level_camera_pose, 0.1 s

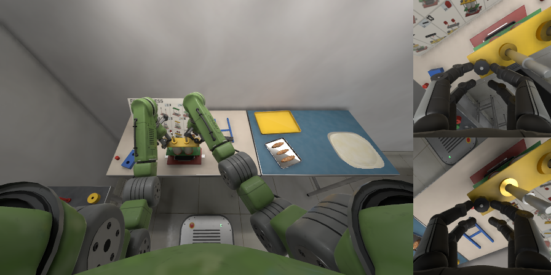R -47 634 427, 1 100 0, -86 1 51, 29, tips 19 -23 146, 18 22 146, -18 20 147, -18 -20 147. L -239 633 396, 1 100 0, 86 -1 -51, 28, tips 19 21 147, 18 -23 147, -18 -19 147, -18 19 146. Base. Camera 1672, 0 83 56, 100 0 0
R488658357501600500414501551029t500500500i500500500m500500500r500500500 L440658349501600500586499449028t500500500i500500500m500500500r500500500 B500500500

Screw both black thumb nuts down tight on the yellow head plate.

R489659356501600500424501565025t500501500i500499500m500499500r500502500 L440659349501600500576499435012t500499500i500503499m500503499r500498500
